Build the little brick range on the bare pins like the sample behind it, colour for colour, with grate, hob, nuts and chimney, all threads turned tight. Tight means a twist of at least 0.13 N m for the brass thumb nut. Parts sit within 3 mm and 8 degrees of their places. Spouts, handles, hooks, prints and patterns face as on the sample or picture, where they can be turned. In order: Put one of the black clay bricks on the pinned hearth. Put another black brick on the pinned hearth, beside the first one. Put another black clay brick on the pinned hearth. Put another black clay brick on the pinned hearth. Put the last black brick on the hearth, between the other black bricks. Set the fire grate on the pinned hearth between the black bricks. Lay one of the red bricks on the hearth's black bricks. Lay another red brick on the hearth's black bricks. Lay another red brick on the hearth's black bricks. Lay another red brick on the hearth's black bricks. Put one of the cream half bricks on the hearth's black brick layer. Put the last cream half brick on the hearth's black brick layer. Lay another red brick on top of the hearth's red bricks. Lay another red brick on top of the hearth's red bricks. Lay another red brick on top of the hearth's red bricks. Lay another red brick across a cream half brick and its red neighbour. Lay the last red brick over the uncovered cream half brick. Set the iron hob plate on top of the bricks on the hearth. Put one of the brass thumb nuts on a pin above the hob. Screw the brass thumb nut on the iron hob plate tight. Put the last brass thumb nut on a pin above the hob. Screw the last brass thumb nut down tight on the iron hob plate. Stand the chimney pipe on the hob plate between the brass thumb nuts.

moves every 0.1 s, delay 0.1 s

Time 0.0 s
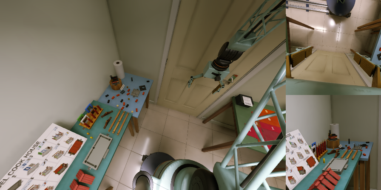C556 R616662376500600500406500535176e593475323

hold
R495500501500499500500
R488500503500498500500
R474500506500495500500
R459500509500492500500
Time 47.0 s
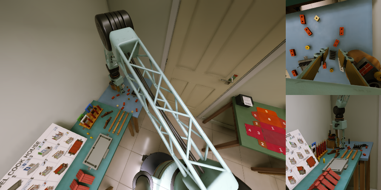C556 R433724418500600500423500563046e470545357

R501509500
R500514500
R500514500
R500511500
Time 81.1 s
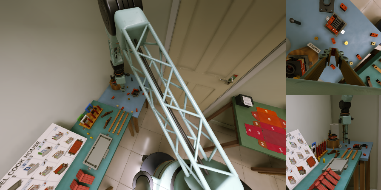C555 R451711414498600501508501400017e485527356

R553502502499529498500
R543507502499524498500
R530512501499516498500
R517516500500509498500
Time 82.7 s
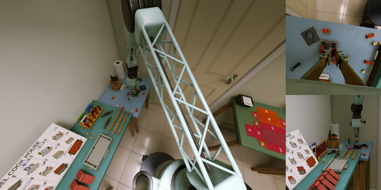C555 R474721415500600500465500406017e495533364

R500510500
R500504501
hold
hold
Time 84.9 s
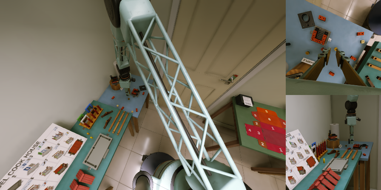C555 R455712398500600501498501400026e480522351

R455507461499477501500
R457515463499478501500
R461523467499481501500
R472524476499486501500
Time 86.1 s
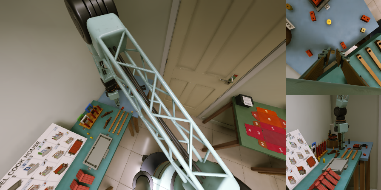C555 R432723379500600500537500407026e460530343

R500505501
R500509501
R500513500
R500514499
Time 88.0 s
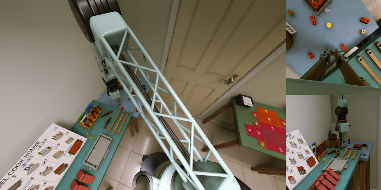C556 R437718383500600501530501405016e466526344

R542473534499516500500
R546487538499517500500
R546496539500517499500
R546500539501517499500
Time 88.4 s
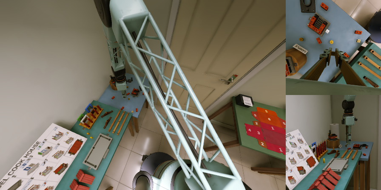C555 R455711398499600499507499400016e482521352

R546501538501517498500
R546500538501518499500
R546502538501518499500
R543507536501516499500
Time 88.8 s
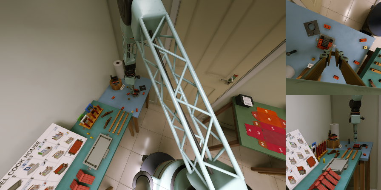C556 R474711414499600499481499402016e497524360

R539513531501514499500
R528516523502510499500
R518515514502507499500
R508510506
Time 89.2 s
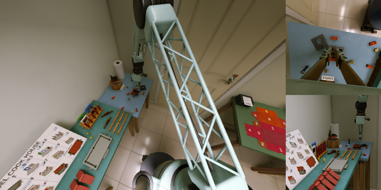C555 R486716424499600499466499406016e506531367

R502505502
R499501500
hold
hold
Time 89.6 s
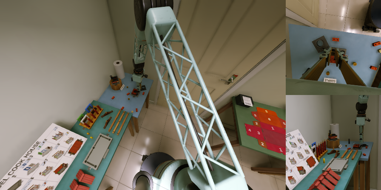C556 R487718424500600500465500406016e506531367

hold
R500504500
R500508500
R500513500
R501516500
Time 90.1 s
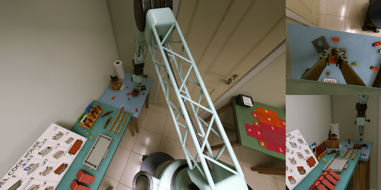C556 R487720424500600500465500406016e505534368

R501514500
R500510500
R500504499
hold
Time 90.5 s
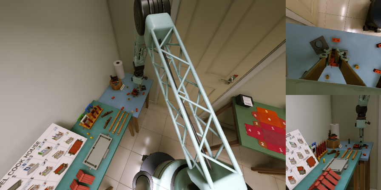C555 R487725424500600500465500406016e505537370

hold
R500501500500500500510
R500501500500500500509
hold
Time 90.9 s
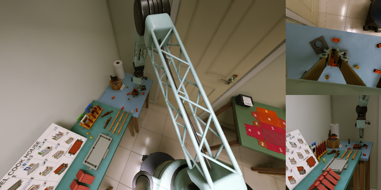C555 R487725424500600500465500406024e505537370

hold
hold
R500498500
R500496500
R500489500
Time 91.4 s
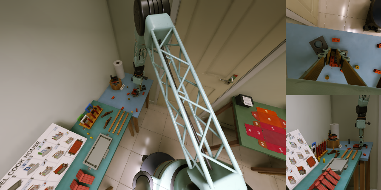C556 R487724424500600500465500406025e505537369

R500483499500498500500
R498479493500493500500
R496480486500486500500
R493488475499477499500
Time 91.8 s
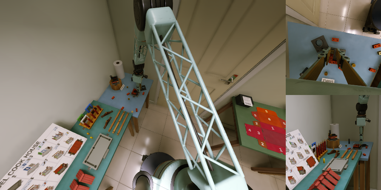C556 R486717421499600501475501403025e505529366

R490495468499469499500
R488501462499464500500
R488500461499462500500
R489499461499461500500
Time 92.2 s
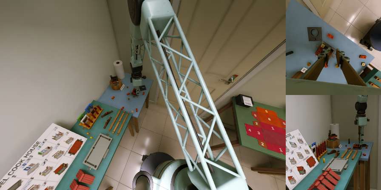C556 R482716407500600501524501403025e499524361

R488500461499461500500
R489501461499462500500
R489500461499462500500
R489499461499462499500
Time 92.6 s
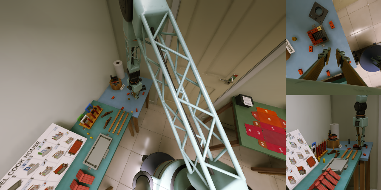C555 R477716391500600501572501430025e493519356

R489500461499462499500
R488501460498462500500
R489502461498462500500
R490508464499464500500
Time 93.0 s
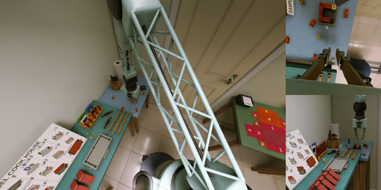C556 R473716374500600501598500479025e485516350

R490514467499468500500
R493517476499477500500
R496515485499486499500
R499510493499493500500
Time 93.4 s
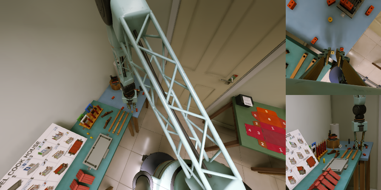C555 R470722364500600501599500514025e478521349

R499505498499498500500
R500501500
hold
hold
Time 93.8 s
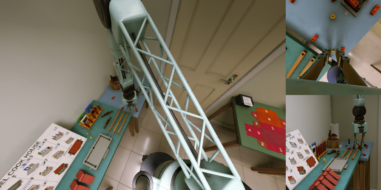C556 R470723363500600500599500516025e478522349

hold
R500505500
R500510500
R500514500
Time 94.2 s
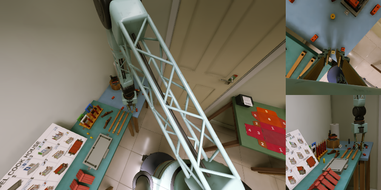C555 R470725363500600500599500516026e477524350

R500514500
R501510500
R500506500500500500484
R500503500
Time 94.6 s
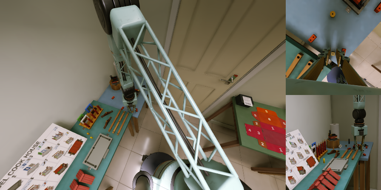C556 R470730363500600500599500516023e476528352

hold
hold
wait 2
R500499500
R501491501500502500500
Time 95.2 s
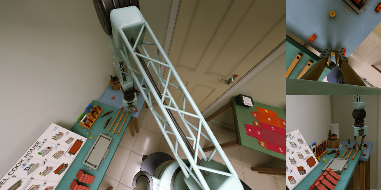C556 R470730363500600500599500516016e476528352

R502481504500506500500
R504470512500516500500
R505467521500525500500
R507476528499533500500
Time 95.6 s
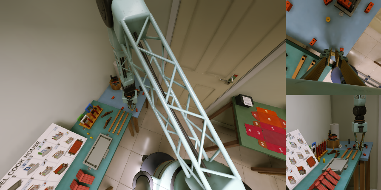C555 R471719368499600501600501495016e481518349

R508490532499538500500
R509499534500541500500
R509500534501541499500
R509500534501541499500
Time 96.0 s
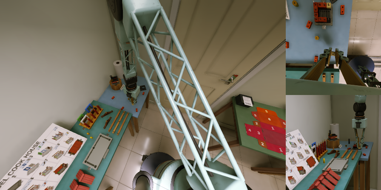C555 R474716381500600499581500442016e489518353

R509501533501540499500
R509501533501541500500
R509500533502541500500
R509500534502541500500
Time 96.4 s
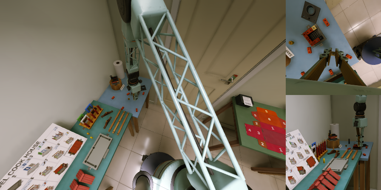C556 R478717395500600499535499406016e494521358

R509500533501540500500
R508500531501538500500
R507501528501535500500
R506501522501527499500
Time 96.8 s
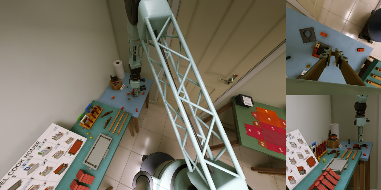C555 R481717408500600499481499402016e500525362

R504502514501517499500
R501503506502508500500
R500503501
R500502500501500500500
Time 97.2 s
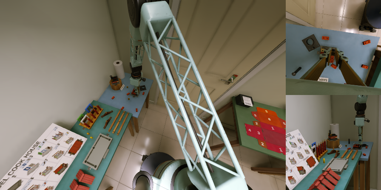C556 R482718412500600500465500406016e500527363

hold
R500500500
hold
hold
R500503500
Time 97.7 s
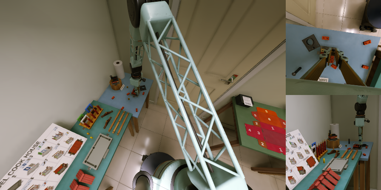C555 R482718412500600500465500406016e500527363

R500507500
R500513499
R500517499
R501515500
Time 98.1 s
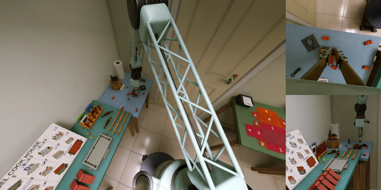C555 R482721411500600500465500406016e500531365

R500510500
R500504500
hold
hold
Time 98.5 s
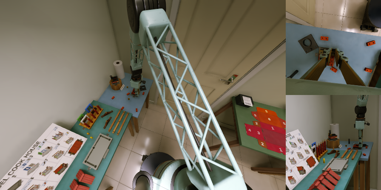C555 R482725412500600500465500406016e499533366

R500502500500500500510
R500502500500500500509
hold
hold
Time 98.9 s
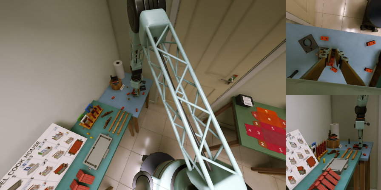C556 R482725411500600500465500406026e499533366

hold
R500498500
R500496500
R500488499
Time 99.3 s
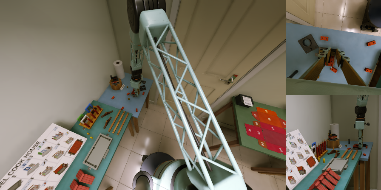C556 R482724411500600500465500406026e499532365

R500482496500502500500
R500481486500509500500
R499485473500517500500
R499492457499527500500
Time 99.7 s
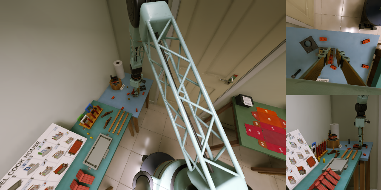C556 R482718406499600501454501411026e499525361

R499497446499534500500
R499501441499538500500
R499501441499538500500
R499503442498537500500
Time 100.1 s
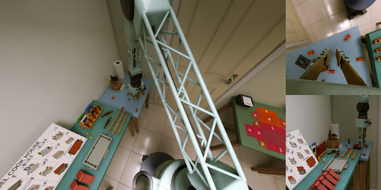C555 R482717383499600502416501446026e494518355

R499508443497536500500
R499513454497530499500
R500515469498521499500
R500513485498511499500
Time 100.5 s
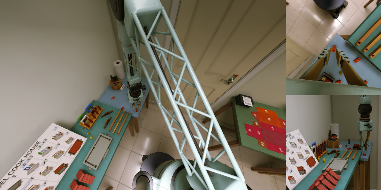C555 R482721364499600502401500485026e487519353

R500508495
hold
hold
hold
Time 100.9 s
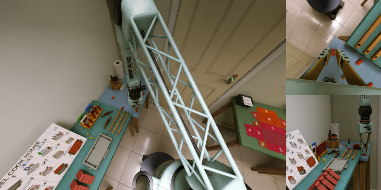C556 R482723362500600500401500489026e486521354

R500500500
hold
R500503500
R500507500
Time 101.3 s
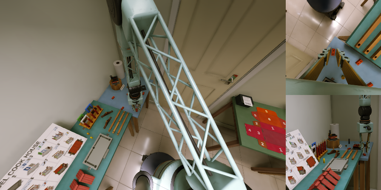C555 R482724362500600500401500489026e486522354

R500512500
R500514499
R500513500
R500508500500500500484
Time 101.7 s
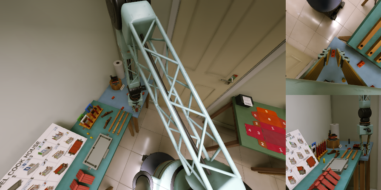C556 R482729362501600500401500489026e485526356

R500503500
R500501500
hold
hold
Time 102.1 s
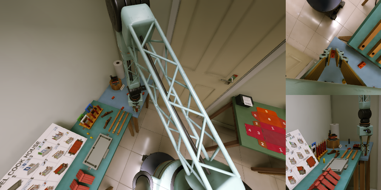C555 R482730362501600500401500489017e484527356

hold
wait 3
R500494502500499500500
R499484505500498500500
R499471516500493500500
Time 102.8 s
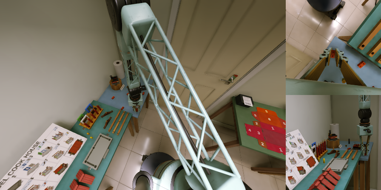C556 R482727363500600500401500487017e485525355

R498461529500486500500
R498464543499479499500
R496475555499474499500
R495489563500471500500
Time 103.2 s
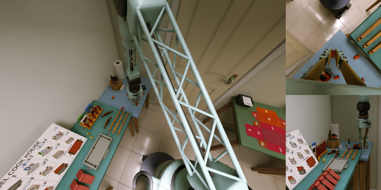C555 R480713379501600499408500461017e492515353

R495497566501469501500
R495500566502469501500
R496501565502469501500
R496502563502470501500
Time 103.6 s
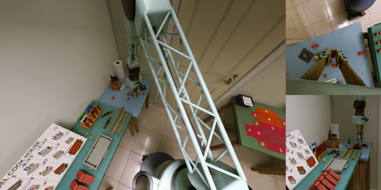C555 R478712406501600497434498425017e497522359

R496502560503471501500
R497502549503477501500
R497503534503484501500
R498504519504491500500
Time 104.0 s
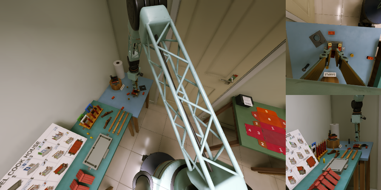C556 R477713426500600497462497407017e500531365

R499504508503496500500
R500503501
hold
R500501499
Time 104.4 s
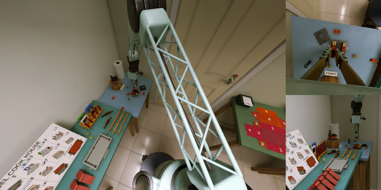C556 R477714428501600499466500406017e500532365

hold
hold
R499504500
R499508500
R500515500
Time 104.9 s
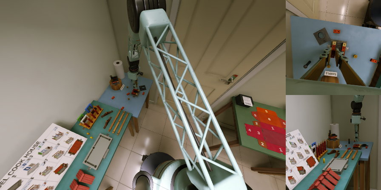C555 R477715428501600499466499406017e499534366

R500518500
R500517501501500500500
R500512501
R500505500
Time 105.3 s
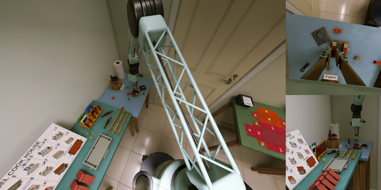C555 R477722428500600500466500406017e499538368

hold
hold
R500503500500500500510
R500503500500500500509
